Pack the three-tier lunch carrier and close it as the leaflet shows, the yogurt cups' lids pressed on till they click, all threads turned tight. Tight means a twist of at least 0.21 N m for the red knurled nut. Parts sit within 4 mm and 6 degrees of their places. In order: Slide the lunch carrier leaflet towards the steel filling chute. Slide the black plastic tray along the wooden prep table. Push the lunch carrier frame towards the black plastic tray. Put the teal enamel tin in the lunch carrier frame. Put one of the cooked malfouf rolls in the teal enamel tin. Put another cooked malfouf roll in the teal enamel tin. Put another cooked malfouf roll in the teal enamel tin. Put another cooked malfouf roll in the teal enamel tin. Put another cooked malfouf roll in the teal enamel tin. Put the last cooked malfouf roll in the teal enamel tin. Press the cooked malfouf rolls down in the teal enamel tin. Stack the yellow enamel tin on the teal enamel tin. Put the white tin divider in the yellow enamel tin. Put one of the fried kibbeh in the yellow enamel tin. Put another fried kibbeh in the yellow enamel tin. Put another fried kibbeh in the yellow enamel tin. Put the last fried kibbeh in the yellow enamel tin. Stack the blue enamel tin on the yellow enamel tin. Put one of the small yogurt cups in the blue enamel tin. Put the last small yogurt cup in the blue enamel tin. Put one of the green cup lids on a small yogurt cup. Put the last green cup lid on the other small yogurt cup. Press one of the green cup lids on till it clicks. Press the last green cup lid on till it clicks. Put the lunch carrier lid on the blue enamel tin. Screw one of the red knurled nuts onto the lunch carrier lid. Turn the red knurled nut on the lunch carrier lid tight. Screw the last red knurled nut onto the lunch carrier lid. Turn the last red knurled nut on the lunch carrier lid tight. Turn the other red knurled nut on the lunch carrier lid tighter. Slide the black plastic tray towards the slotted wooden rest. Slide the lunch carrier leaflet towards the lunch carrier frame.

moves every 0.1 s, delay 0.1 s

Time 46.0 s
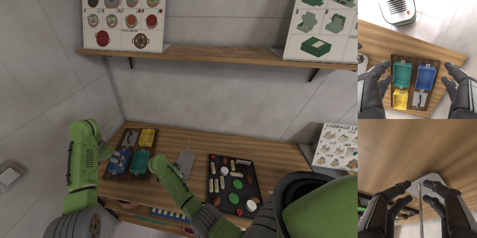C540 R502698352538589525445500584024t518480647i518520647m482519647r482481647e527639277 L417653338503600500401503489113t518565647i518436647m482436647r482564647e438609266

R479475485499500501500 L487546472495486499500
R486466490498500503500 L487546472494485500500
R494457495497500504500 L488544474495486500500
R499450498497501504500 L490539477496488500500
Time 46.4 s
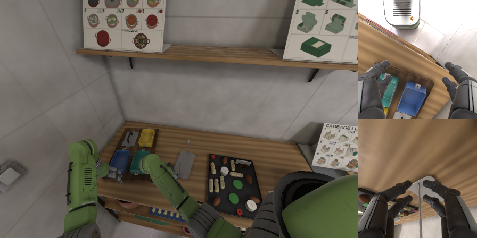C540 R494688347536590525445499583022t518481647i518519647m482519647r482481647e525637276 L411674326505600493406503467114t518565647i518435646m482435646r482565646e437620260

R505447500497501504500 L493530482496491500500
R513448500496500504500 L495520488497494500500
R524455499495500505500 L497510493499496501500
R537465499495501505500 L500503496
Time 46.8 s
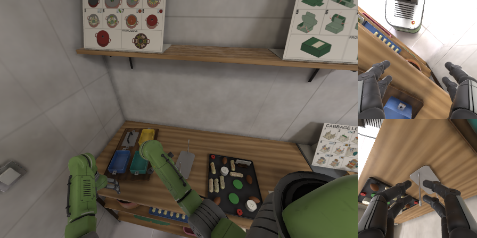C540 R495666346530593521445499583022t518481647i518519647m482519647r482481647e526628277 L407687319507599488411501454114t518565647i518435646m482435646r482565646e436627257

R548477499496501505500
R554489499496500504500
R556497498496500504500
R556500498497501504500
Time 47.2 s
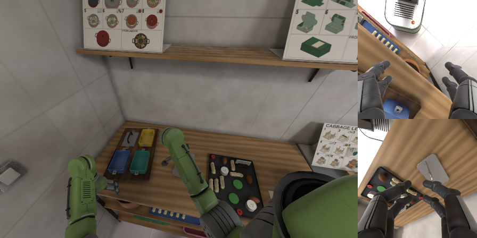C540 R513656346522596515445499583022t518481647i518519647m482519647r482481647e535624274 L406688318507599488412500452114t518565647i518435646m482435646r482565646e436627256

R555502498497501503500
R554505498496500503500
R554510498496500504500
R554515498497500504500
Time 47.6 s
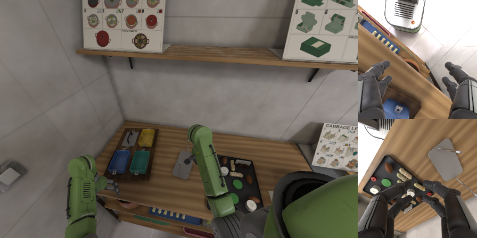C540 R536657345515598510445500584022t518481647i518519647m482519647r482481647e542625269 L406688318507599488412500452114t518565647i518435646m482435646r482565646e436627256

R552519498497500504500
R549523498497500504500
R546527498497500504500
R543531498497500504500
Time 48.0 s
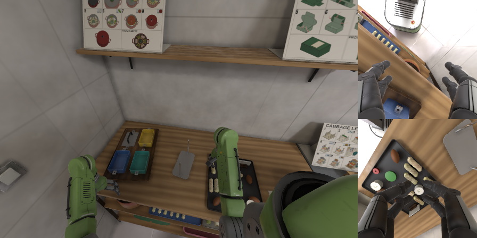C540 R558665344508600505445500583022t518481647i518519647m482519647r482481647e546629269 L406688318507599488412500452114t518565647i518435646m482435646r482565646e436627256

R539533498498501503500
R534532498498501503500
R526527498498500502500
R517518498499500501500
